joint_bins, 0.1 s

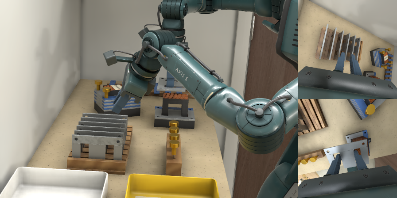R joints 79 60 -83 122 85 -92 75, 375 -230 148, -2 0 -100, -22 -98 0, 40. L joints 55 16 -55 92 49 -78 52, 544 -25 148, 38 -43 -82, -19 -90 38, 17. Torso joints 426. Base. Camera 646 1118 553, -15 -94 -32, -99 14 5

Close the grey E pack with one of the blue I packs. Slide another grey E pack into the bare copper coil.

124 140 129 130 127 131 154 63 135 119 118 116 115 122 129 39 128 128 128 128
